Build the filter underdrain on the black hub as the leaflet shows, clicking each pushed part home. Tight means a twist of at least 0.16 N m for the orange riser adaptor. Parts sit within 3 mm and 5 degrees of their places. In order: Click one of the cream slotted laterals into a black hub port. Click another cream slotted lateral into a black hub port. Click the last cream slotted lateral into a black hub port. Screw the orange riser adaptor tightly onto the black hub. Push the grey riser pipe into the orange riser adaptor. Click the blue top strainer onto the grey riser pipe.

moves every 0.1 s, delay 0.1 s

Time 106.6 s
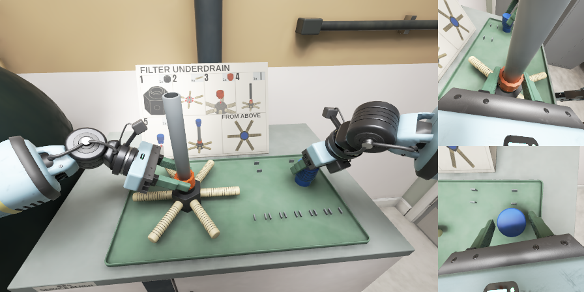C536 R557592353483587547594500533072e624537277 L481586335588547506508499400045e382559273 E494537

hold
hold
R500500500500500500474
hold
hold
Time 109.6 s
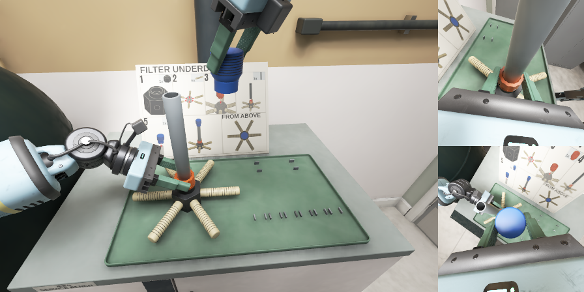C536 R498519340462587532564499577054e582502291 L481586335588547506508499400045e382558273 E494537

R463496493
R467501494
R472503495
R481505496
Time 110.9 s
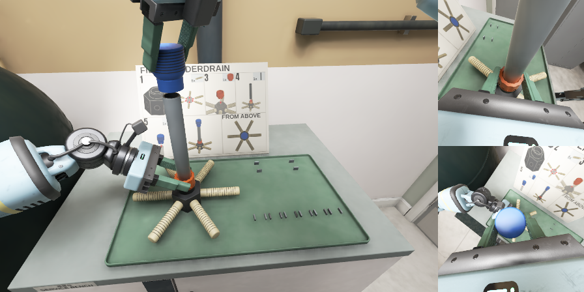C536 R476519336461587531561499579054e564501294 L481586335588547506508499400045e382559273 E494537

R499504498
R500504500
R500505500
R500507500
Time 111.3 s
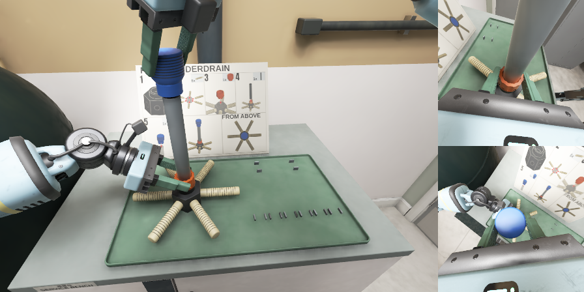C536 R475520335461587531561499579054e564502294 L481586335588547506508499400045e382559273 E494537

R500509500
R500512501
R499515501
R499514500
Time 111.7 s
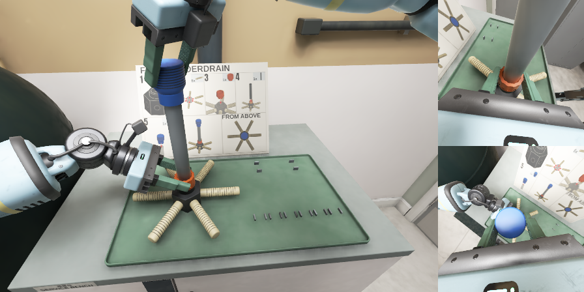C536 R475525335461587531561499579054e565504295 L481586335588547506508499400045e382559273 E494537

R500513500
R499517501
R498521501
R497521502
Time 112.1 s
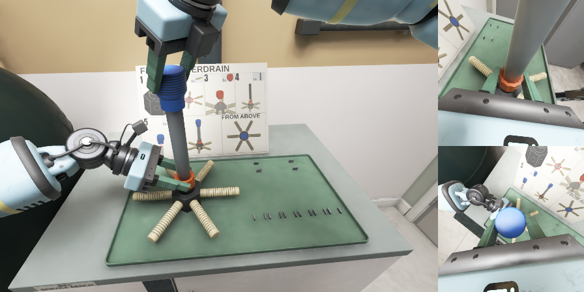C536 R476527335460586532562499579054e567505296 L481586335588547507508500400045e382559273 E494537

hold
R497516502
R497510502
R497505502
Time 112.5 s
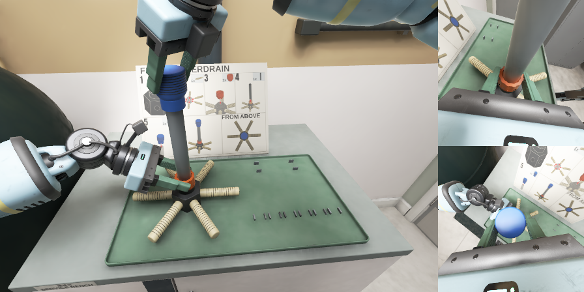C536 R476527335460586532562499579054e567505296 L481586335588547507508500400045e382559273 E494537

R498500501
R499499500
R499499500
hold
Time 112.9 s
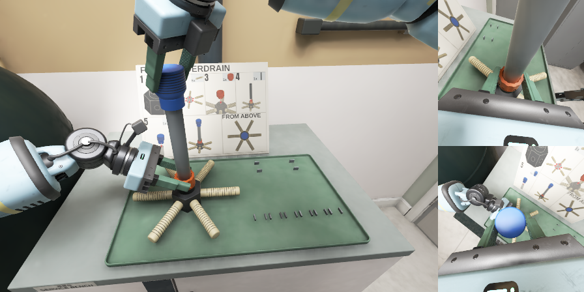C536 R475526335460586532562499579054e566505296 L481586335588547507508499400045e382559273 E494537

hold
R500500499500499500526 L500500500500500500527
hold
R500501500 L500499500
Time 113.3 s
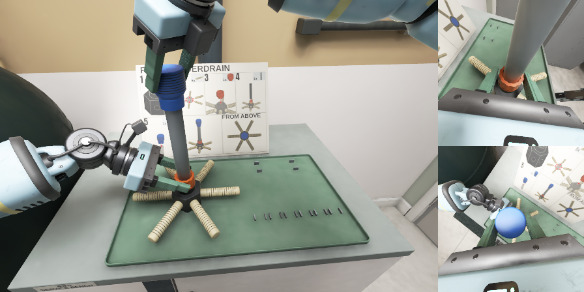C536 R475526335460586531561499579062e566505296 L481586335588546507508499400059e382559273 E494537

R500500500 L499499500
R502496499e501494497 L494496500
R506489496 L488491498
R512480492 L479482494
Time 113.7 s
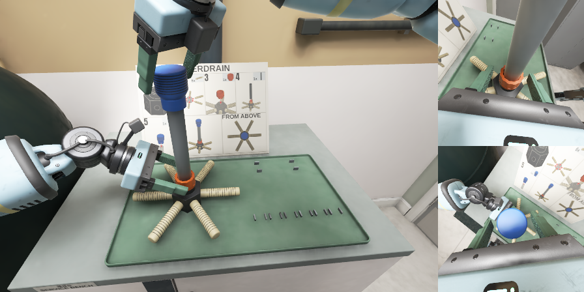C536 R476525335460586531561499579080e567504295 L479585335588547507508499400072e382558272 E494537

R520474490 L472476488
R532479490 L474473476
R542488492 L481473464
R544494494 L486474461
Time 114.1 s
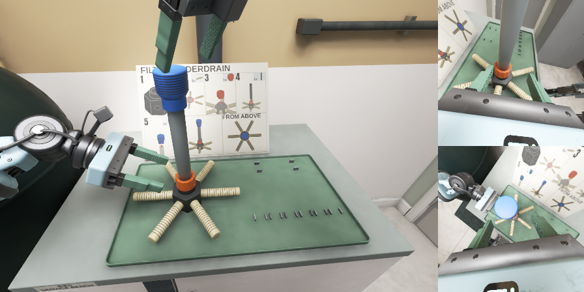C536 R487516331460586531561499579080e574501292 L469574327588547507508499400072e374554265 E494537

R539497495 L488477464
R527499497e521509498 L491483474
R516500499e511509501 L494490484
R507501500e504504501 L498496493
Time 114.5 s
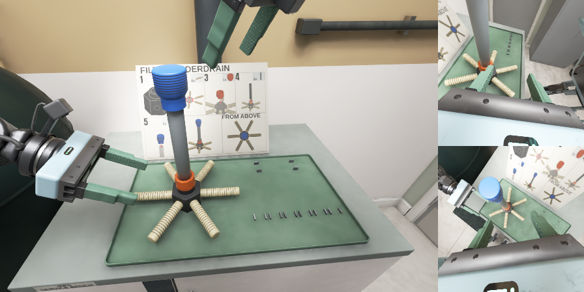C536 R502514329460586531561499579080e588503290 L464565313588547507508499400072e365549253 E494537

Re500501501 L500498498
L500500500
hold
R500500500
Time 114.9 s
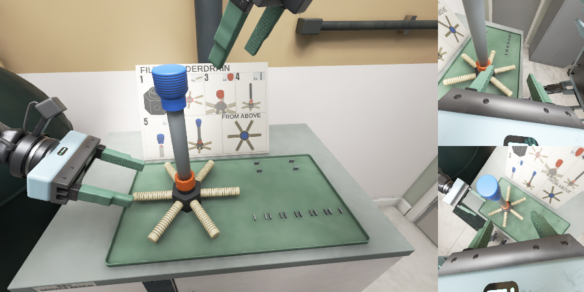C536 R503515329460586531561499579080e589505290 L463564312588547507508499400072e364548251 E494537

hold
hold
hold
hold
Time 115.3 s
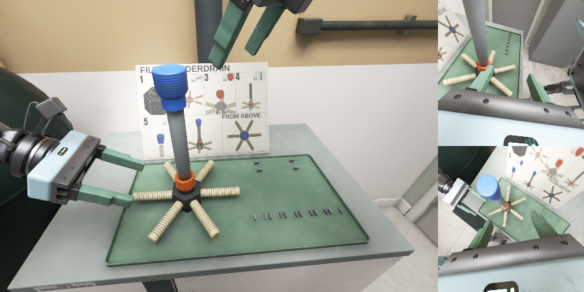C536 R503515329460586531561499579080e589505290 L463564312588546507508499400072e364548251 E494537

hold
hold
hold
hold
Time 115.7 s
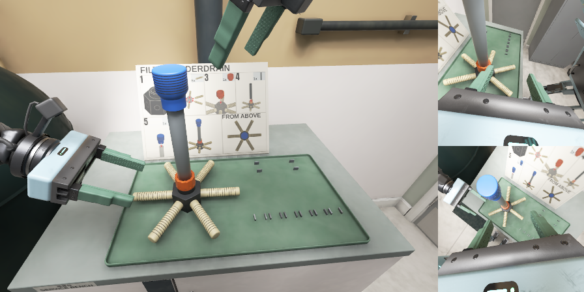C536 R503515329460586531561499579080e589505290 L463564312588546507508499400072e364548251 E494537

done
